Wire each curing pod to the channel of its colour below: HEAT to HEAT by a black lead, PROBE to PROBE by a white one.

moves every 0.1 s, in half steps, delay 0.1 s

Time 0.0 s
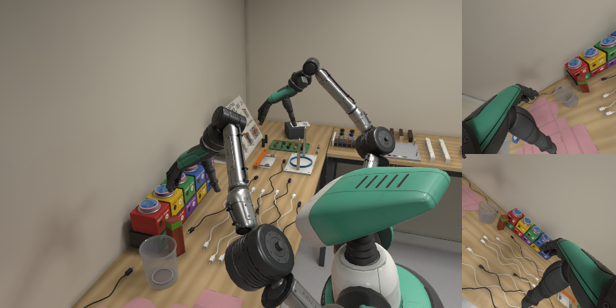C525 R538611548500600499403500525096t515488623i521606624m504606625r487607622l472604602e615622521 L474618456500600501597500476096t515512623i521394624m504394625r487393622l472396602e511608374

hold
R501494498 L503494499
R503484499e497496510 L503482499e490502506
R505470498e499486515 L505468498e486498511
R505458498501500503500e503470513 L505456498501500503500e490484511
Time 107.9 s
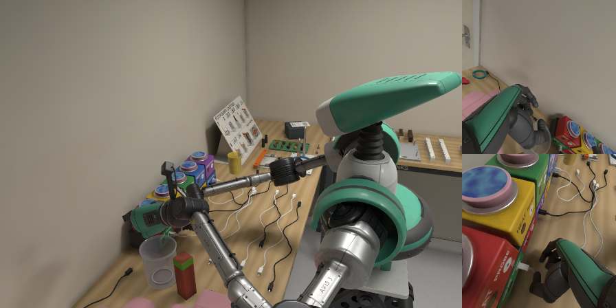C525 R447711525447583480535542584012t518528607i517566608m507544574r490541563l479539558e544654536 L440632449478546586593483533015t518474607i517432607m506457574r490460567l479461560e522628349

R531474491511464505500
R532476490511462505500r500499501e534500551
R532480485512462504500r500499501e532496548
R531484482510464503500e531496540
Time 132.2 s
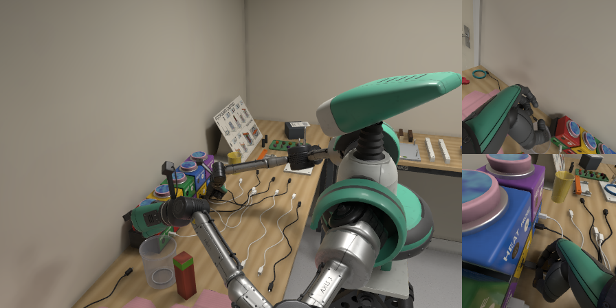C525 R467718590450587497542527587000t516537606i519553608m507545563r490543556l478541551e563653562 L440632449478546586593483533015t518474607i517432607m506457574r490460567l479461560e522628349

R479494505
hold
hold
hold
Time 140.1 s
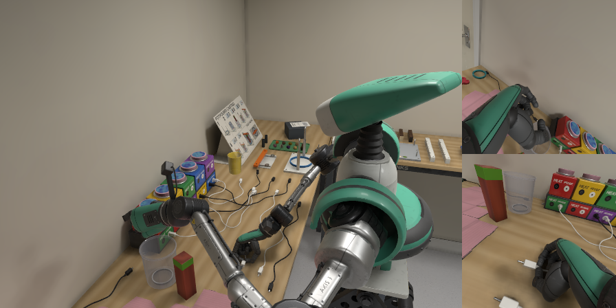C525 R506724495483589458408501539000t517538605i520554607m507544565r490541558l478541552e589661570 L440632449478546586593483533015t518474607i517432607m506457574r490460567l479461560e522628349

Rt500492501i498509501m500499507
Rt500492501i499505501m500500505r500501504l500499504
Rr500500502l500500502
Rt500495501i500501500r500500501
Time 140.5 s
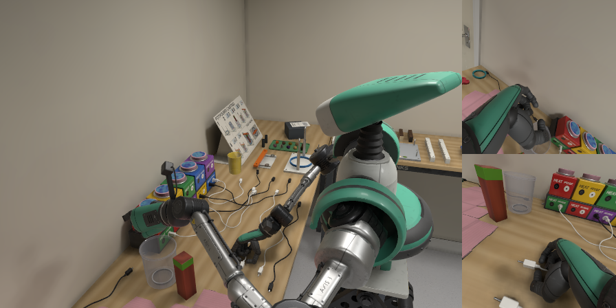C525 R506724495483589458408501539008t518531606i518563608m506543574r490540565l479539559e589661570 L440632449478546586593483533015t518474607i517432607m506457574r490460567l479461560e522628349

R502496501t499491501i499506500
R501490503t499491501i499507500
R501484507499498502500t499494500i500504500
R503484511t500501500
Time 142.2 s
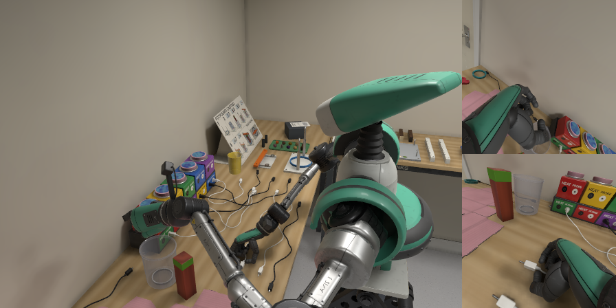C525 R505724494487589456404500528008t517530606i518563608m506543574r490540566l478539560e588659571 L440632449478546586593483533015t518474607i517432607m506457574r490460567l479461560e522628349

Rt501508497i502491495m500500497r500500497l501500497
Rt500506499i501494498m500500497
Rt500505499i501495499m500500497r500500497l501501497
Rt500507498i501493498m500500497r500500497
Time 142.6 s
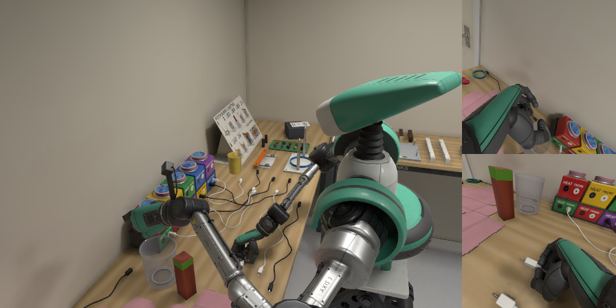C525 R505724494487589456404500528000t519536603i519555605m506543571r490540563l479539557e588659571 L440632449478546586593483533015t518474607i517432607m506457574r490460567l479461560e522628349

Rt500508498i501491497m500500497l500500498
Rt500509497i501491496m500500497r500500497l500500498
Rt500510496i502490496m500500497l500500498
Rm500500497r500501497l500501498
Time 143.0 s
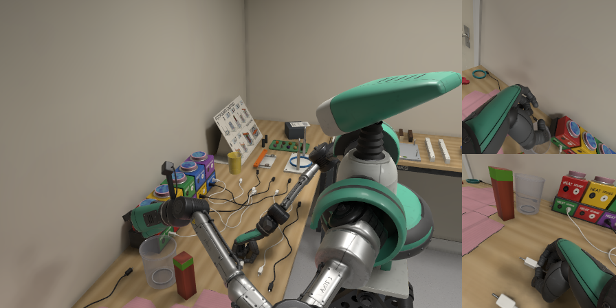C525 R505724494487589456404500528000t519538604i519553605m507543567r490540560l479540554e588659571 L440632449478546586593483533015t518474607i517432607m506457574r490460567l479461560e522628349

Rt501511495i502490495m500500497l500501498
Rr500501498
hold
Rm500501499r499501499l500501499
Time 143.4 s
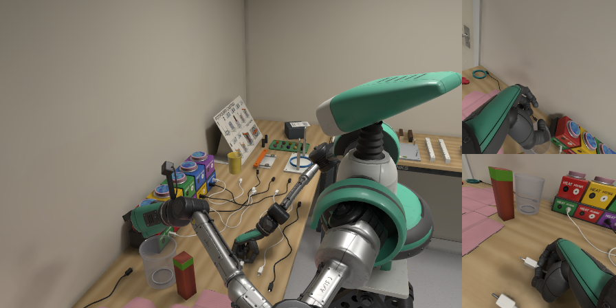C525 R505724494487589456404500528000t519538604i519553606m507544564r490541557l478541552e588659571 L440632449478546586593483533015t518474607i517432607m506457574r490460567l479461560e522628349

hold
hold
Rm500501499r500502499
hold
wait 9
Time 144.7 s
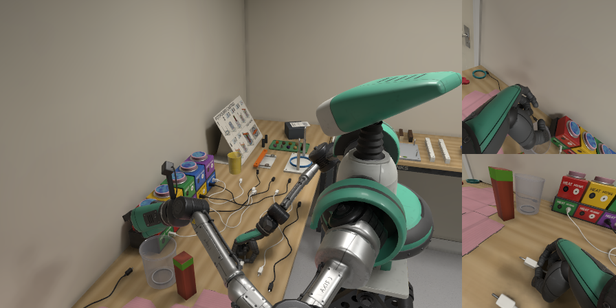C525 R505724494487589456404500528000t519538604i519553606m507545562r490543556l478542551e588659571 L440632449478546586593483533015t518474607i517432607m506457574r490460567l479461560e522628349

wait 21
R502484501
R501462503500504500500
R498436508496516498500t501510495i502491495e501480512
R499424520495528497500t500506498i501494498e502478514
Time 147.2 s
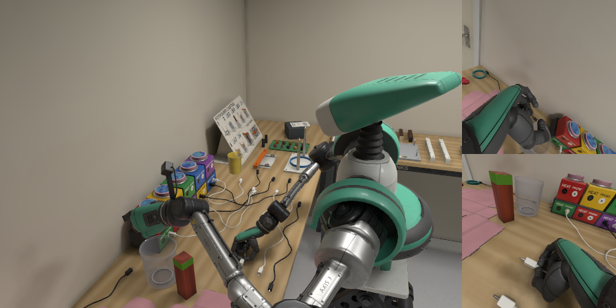C525 R505721495487589456404500529000t518538605i519553606m507545562r490543556l478542551e588658572 L440632449478546586593483533015t518474607i517432607m506457574r490460567l479461560e522628349

R496426538495534497500t500505498i501495498e510476516
R493438557495534497500t500507497i501493497e518474518
R489456575495534497500t501509495i502492495e524470519
R488478586493536496500t501511495i502491495e528474516
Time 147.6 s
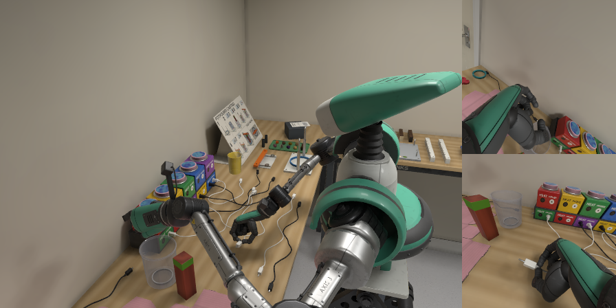C525 R503705502478588457413503550000t518537606i519553607m507545562r490543556l478542551e590652575 L440632449478546586593483533015t518474607i517432607m506457574r490460567l479461560e522628349

R488490590492536498500t501510495e527478514
R488496590495536497500t501506497i499495497e523482512
R486500589495536497500e518484509
R486498589495536497500
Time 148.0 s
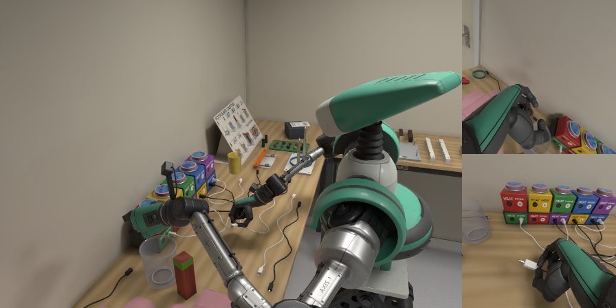C525 R500702521469586460430508571000t517538606i519552607m507545562r490543556l478542551e596647579 L440632449478546586593483533015t518474607i517432607m506457574r490460567l479461560e522628349

R488500590495534497500
R488500590495534497500
R486500589495536497500
R487500588495536497500
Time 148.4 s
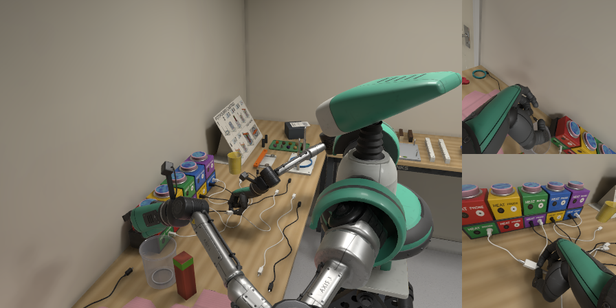C525 R496702541461585465451513586000t517537606i519553607m507545562r490543556l478542551e599644580 L440632449478546586593483533015t518474607i517432607m506457574r490460567l479461560e522628349

R487500588495536497500
R486498589495536497500
R486498589495536497500e488494501
R486500589495536497500e484494501
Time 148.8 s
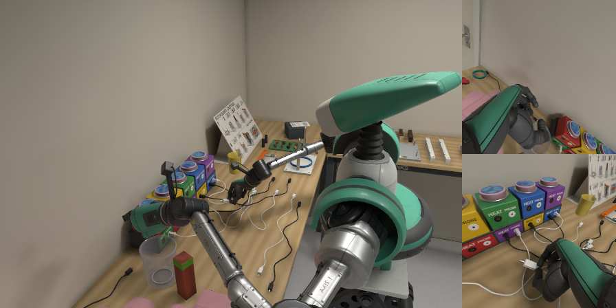C525 R493702561455585473476518595000t517537606i519553607m507545562r490543556l478542551e599644580 L440632449478546586593483533015t518474607i517432607m506457574r490460567l479461560e522628349

R485502587495536497500
R483506586495536497500
R478516583495534497500
R474528577496534495500
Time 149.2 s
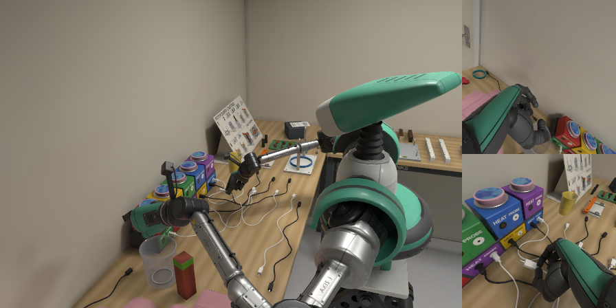C525 R489703580451585482502522597000t517537606i519553607m507545562r490543556l478542551e595644580 L440632449478546586593483533015t518474607i517432607m506457574r490460567l479461560e522628349

R468544562495536497500t501508496i501493497
R465556547496534498500t501509495i501492496
R467558530499526497500t502510495i502491495
R473550518499516497500t502512494i502490494
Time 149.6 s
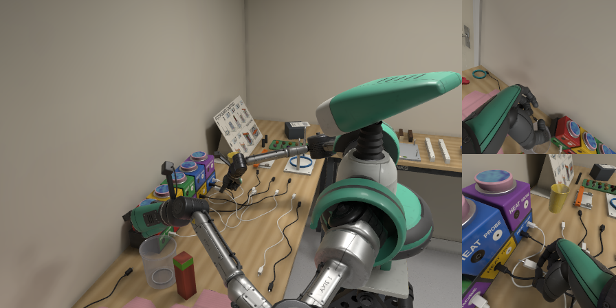C525 R482712595449586491527526593000t517537606i519552607m507545562r490543556l478542551e583649575 L440632449478546586593483533015t518474607i517432607m506457574r490460567l479461560e522628349

R480536508500508500500t502513493i502489493
R489522503t502514492i502488492
R496512500t502512493i502489493
Rt501508496i500493496
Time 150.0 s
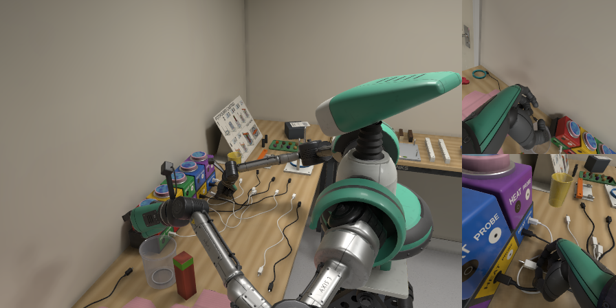C525 R478720597449586494535526590000t517538607i520552608m507545562r490543556l478542551e575653570 L440632449478546586593483533015t518474607i517432607m506457574r490460567l479461560e522628349

R500500500t501506497i500494497
hold
hold
hold
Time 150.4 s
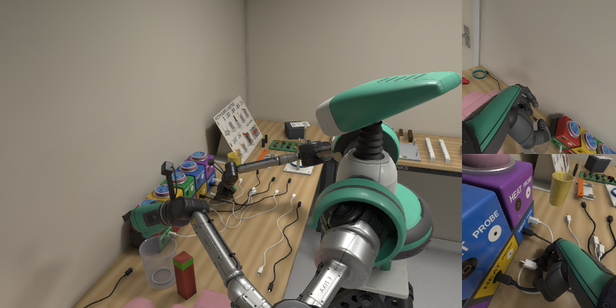C525 R477721597449586495534526590000t517538607i519552608m507545562r490543556l478542551e575653570 L440632449478546586593483533015t518474607i517432607m506457574r490460567l479461560e522628349

R495496504496502494500e479490496
R489492508492506485500
R485488508491506482500
R487490507492506485500
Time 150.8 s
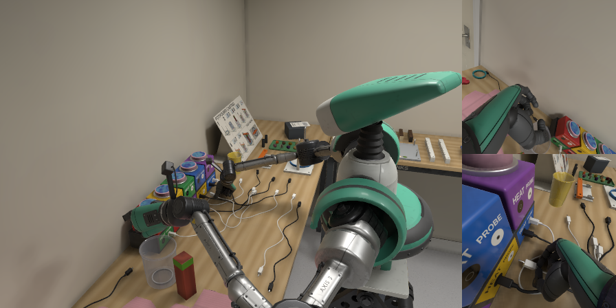C525 R477720598454588493538526589000t517537607i519552608m507545562r490543556l478542551e571652568 L440632449478546586593483533015t518474607i517432607m506457574r490460567l479461560e522628349

R493492505496504491500
hold
hold
hold
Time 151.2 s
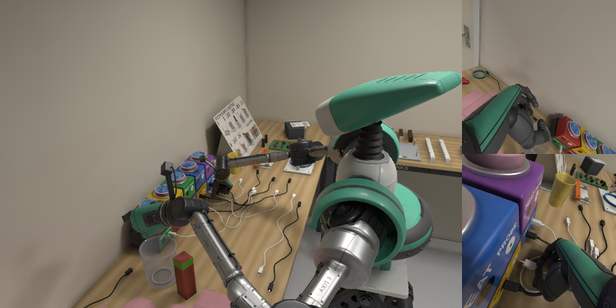C525 R475719599460591491542527587000t517537607i519552608m507545562r490543556l478542551e565650565 L440632449478546586593483533015t518474607i517432607m506457574r490460567l479461560e522628349

hold
hold
R495500502
R492500503
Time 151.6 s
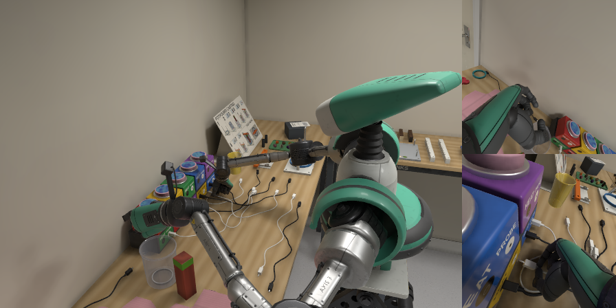C525 R475719599460591491542527587000t517537607i519552608m507545562r490543556l478542551e565650565 L440632449478546586593483533015t518474607i517432607m506457574r490460567l479461560e522628349

R489498503
R490498502
R492498503
hold
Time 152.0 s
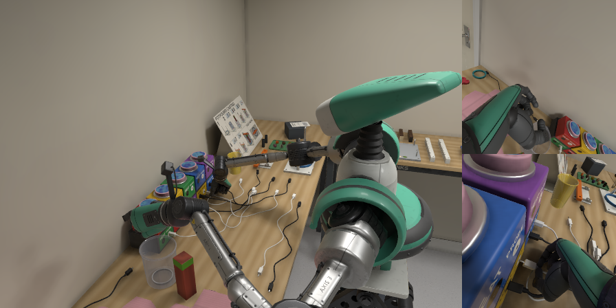C525 R473719600460591491542527587000t517537607i519552608m507545562r490543556l478542551e563650563 L440632449478546586593483533015t518474607i517432607m506457574r490460567l479461560e522628349

R496492503t502508496
R495488502t502509495i502492495
R493488501t502511494i502491494
R493488501t503512493i502489493
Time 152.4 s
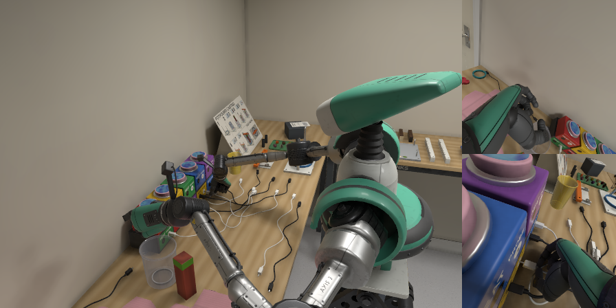C525 R473718600460591491542527587000t516538607i521553608m507545562r490543556l478542551e562649563 L440632449478546586593483533015t518474607i517432607m506457574r490460567l479461560e522628349

R491492500t503513492i501488492
Rt503514491i502487491
R496498500
hold
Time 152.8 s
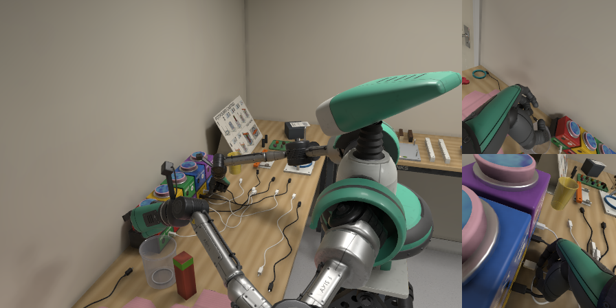C525 R472717600460591491542527587000t516538607i519553608m507545562r490543556l478542551e561649563 L440632449478546586593483533015t518474607i517432607m506457574r490460567l479461560e522628349

hold
hold
hold
hold
hold
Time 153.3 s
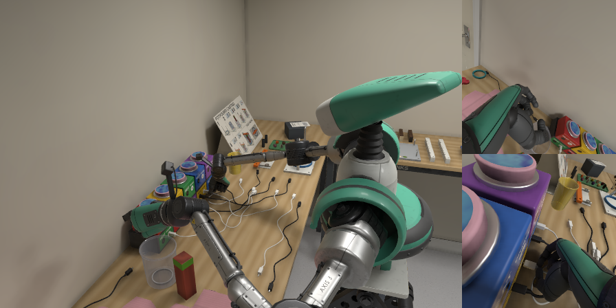C525 R471717600460591491542527587000t516538607i519553608m507545562r490543556l478542551e561649562 L440632449478546586593483533015t518474607i517432607m506457574r490460567l479461560e522628349

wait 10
R500498500
hold
R495496502
R490496502
R486496502
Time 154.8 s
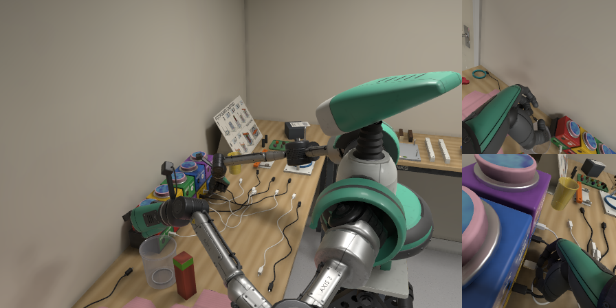C525 R471717601461592491542527587000t516538607i519553608m507545562r490543556l478542551e560649562 L440632449478546586593483533015t518474607i517432607m506457574r490460567l479461560e522628349

R483496503
R481496502
R483496503
R484494501
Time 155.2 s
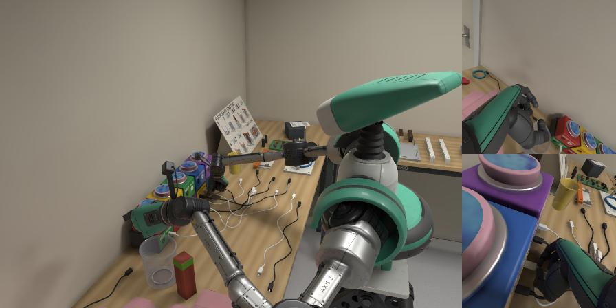C525 R470717601461592491543526586000t515538606i519553608m507545562r490543556l478542551e558648560 L441632449478546586593483533015t518474607i517432607m506457574r490460567l479461560e522628349

hold
hold
hold
hold
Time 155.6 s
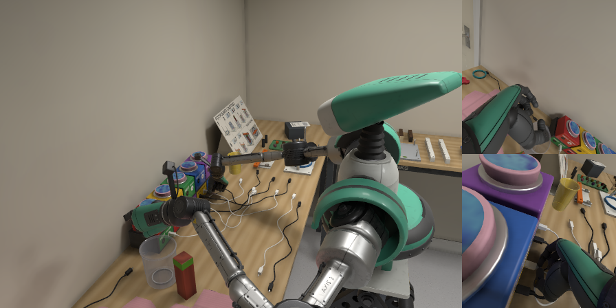C525 R470717601461592491543526586000t515538606i519553608m507545562r490543556l478542551e557648559 L441632449478546586593483533015t518474607i517432607m506457574r490460567l479461560e522628349

R496496498
R508498497
Rt504509495i502492494m500499503r500499502l500499501
Rt502504497i500498497m500498507r500499504l501499503
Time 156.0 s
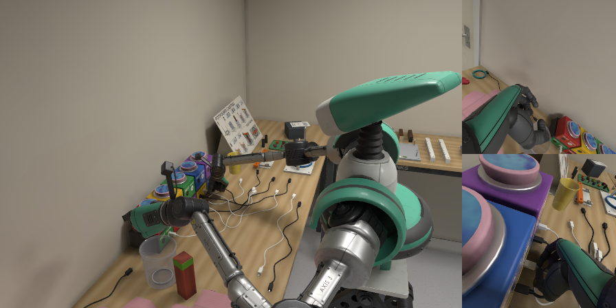C525 R470717601460591491542527587000t516538607i519553608m507545562r490543556l478542551e559648562 L440632449478546586593483533015t518474607i517432607m506457574r490460567l479461560e522628349

R505486498t501494501i498507499m500500508r500497507l501498507
R512474499t500490500i495512499m500500509r500498507l501498506
R525460499500494504500t500489501i497513500r500499505
R533444497501488512500t500494500i498507500r500500502l500499502
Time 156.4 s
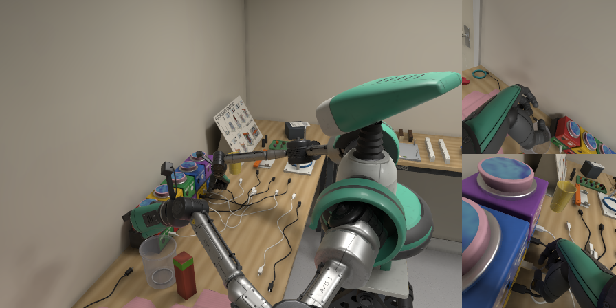C525 R472713600460591491541527587007t517532607i518562608m507544572r490540564l479539558e562648564 L440632449478546586593483533015t518474607i517432607m506457574r490460567l479461560e522628349

R536426487502482519500t500499500i500501500r500500502l500500502e593480561
R534414477502476523500t500497500i500502500e597470556
R528410467501474525500
R518410460502474526500
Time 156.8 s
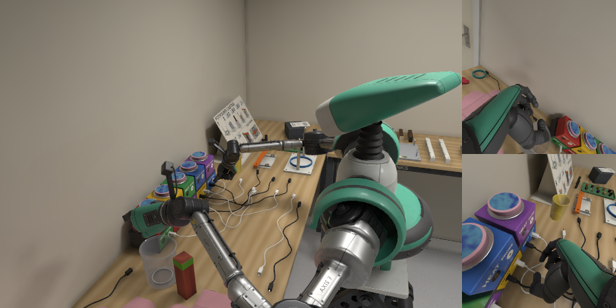C525 R479697597449585486524530592014t517527607i517567608m507544574r490540566l479539560e580644576 L440632449478546586593483533015t518474607i517432607m506457574r490460567l479461560e522628349

R511412456502472526500
R508412454501472525500
R506412454501474525500
R506414454502474526500
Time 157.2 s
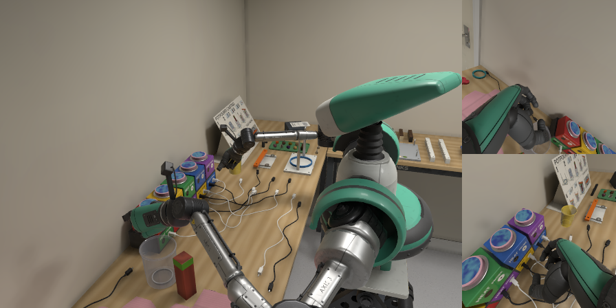C525 R481677587437574476500531595016t517525607i517569608m507544574r490540566l479539560e595639581 L440632449478546586593483533015t518474607i517432607m506457574r490460567l479461560e522628349

R506414454502472528500
R504414453502472528500e546466508
R504414453501474525500
R503412454501474525500
